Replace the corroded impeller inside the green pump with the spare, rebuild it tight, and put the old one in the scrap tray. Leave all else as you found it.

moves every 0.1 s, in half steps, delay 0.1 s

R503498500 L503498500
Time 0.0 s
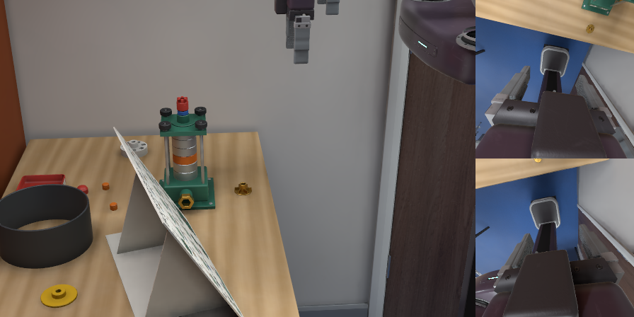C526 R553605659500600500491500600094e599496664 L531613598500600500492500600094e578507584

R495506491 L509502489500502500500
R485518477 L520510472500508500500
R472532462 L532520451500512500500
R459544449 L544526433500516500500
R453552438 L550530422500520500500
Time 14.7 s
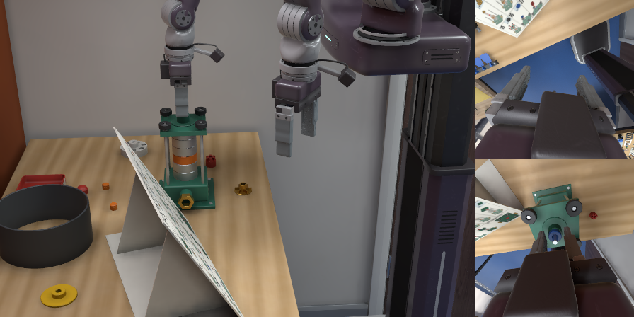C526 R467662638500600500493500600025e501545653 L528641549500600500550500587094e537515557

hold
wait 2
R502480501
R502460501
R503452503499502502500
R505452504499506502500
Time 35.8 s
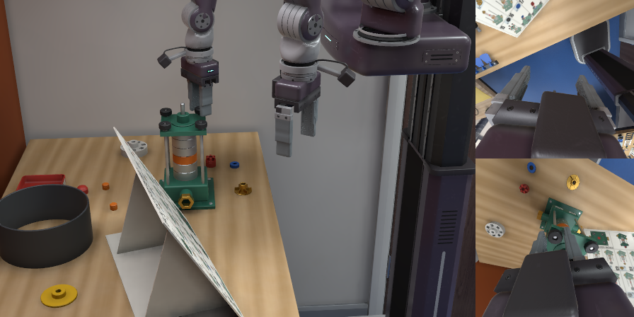C526 R478666649500600500561500421037e503544658 L528641549500600500550500587094e537515557

R500498503500390500500
R502498501502388501500
R502498501502388501500
R502498501500388500500
R503498503500388500500
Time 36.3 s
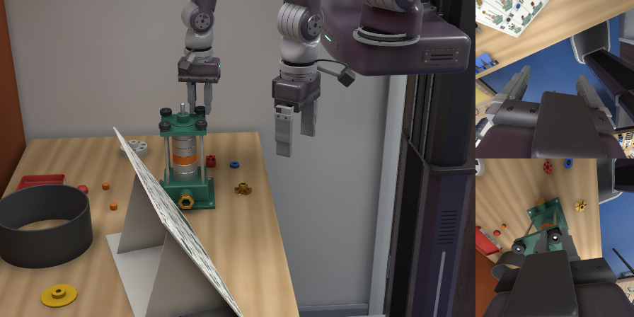C526 R478666649500600500600500509027e503544658 L527641549500600500550500587094e537515557

R503498503500388500500
R503498503500388500500
R503498503500390500500
R503498503500390500500
R503498503500388500500
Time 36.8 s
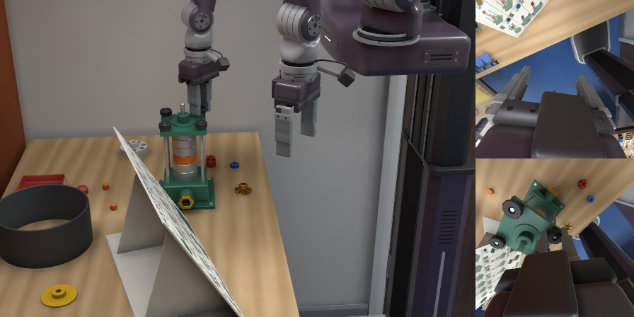C526 R477666649500600500544500590027e503544659 L527641549500600500550500587094e537515557

R503498503502388501500
R503498503500390500500
R505498504500388500500
R505498504500388500500
R505498504500388500500
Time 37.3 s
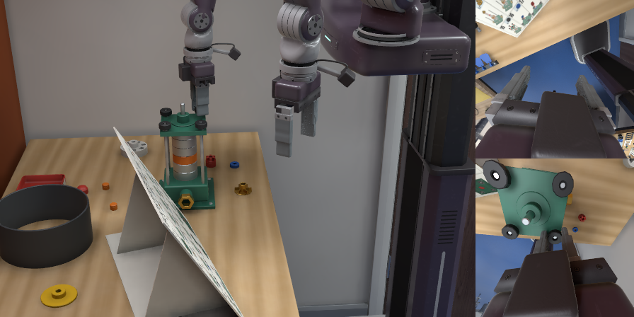C526 R477666649500600500445500584027e503544659 L527641549500600500550500587094e537515557

R505498504500388500500
R503498505500388500500
R503498505500388500500
R503498505502388501500
R503498505500388503500
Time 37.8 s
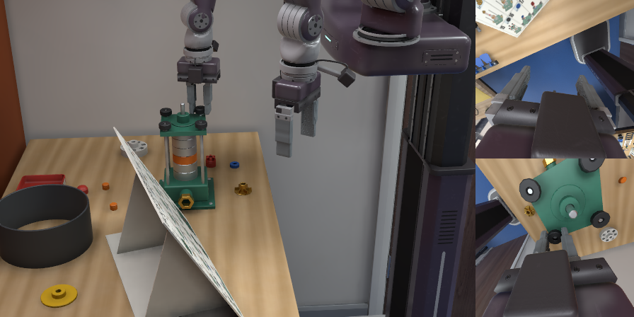C526 R478666649501600500400501495027e503544659 L528641549500600500550500587094e537515557

R502498504499390502500
R502498504500390500500
R502498504500388503500
R502498504499388502500
R502498504500390500500e493498499 Le500500500
